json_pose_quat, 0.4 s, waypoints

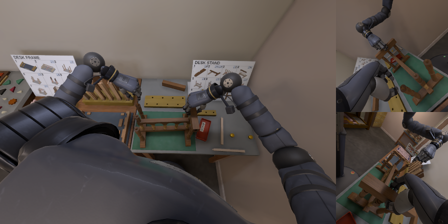R 422 52 258, -1 3 -100, -51 86 3, 27, tips 15 24 124, 23 65 125, 6 65 125, -10 43 56, -22 42 51. L 341 337 292, 3 -8 -100, -27 96 -8, 10, tips 15 -29 124, 15 -64 125, 6 -43 74, -10 -41 65, -21 -39 59. Base. Head 27 62. Camera 108 30 801, 42 22 -88, 46 -89 0
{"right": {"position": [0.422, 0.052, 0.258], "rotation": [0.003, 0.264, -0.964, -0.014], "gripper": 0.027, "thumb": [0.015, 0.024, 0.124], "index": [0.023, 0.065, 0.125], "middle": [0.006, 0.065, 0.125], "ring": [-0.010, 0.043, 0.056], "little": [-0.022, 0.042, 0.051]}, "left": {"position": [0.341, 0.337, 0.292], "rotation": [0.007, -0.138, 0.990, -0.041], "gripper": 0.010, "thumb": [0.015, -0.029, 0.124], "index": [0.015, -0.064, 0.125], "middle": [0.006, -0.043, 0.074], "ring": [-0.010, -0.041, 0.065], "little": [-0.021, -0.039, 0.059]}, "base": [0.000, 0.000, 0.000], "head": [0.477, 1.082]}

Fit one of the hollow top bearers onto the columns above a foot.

{"right": {"position": [0.422, 0.049, 0.247], "gripper": 0.010, "thumb": [0.019, 0.065, 0.106], "index": [0.020, 0.045, 0.117], "middle": [0.005, 0.045, 0.116], "ring": [-0.010, 0.043, 0.058], "little": [-0.021, 0.041, 0.052]}, "left": {"gripper": 0.009, "thumb": [0.016, -0.029, 0.124], "middle": [0.006, -0.044, 0.074]}}
